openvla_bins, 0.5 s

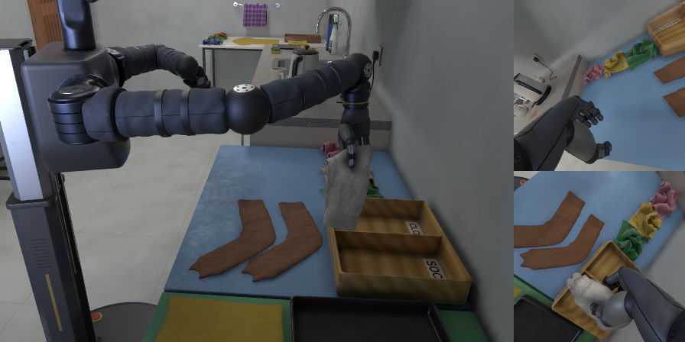R 225 -15 992, 4 96 -29, 4 29 96, 8, tips 17 37 123, 21 60 125, 4 60 125, -12 56 122, -28 57 109. L -117 -152 1381, -2 90 44, -92 15 -36, 40, tips 15 -19 125, 21 -74 125, 4 -74 126, -12 -75 122, -27 -77 109. Base. Camera 670, 2 -90 -43

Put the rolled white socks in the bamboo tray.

166 154 116 128 125 121 0 128 128 128 128 128 128 128 128 128 128 128 128 128 128 128 128 128 128 128 128 128 107 128 128 128 128 128 128 128 128 128 128 128 128 128 128 128 128 128 128
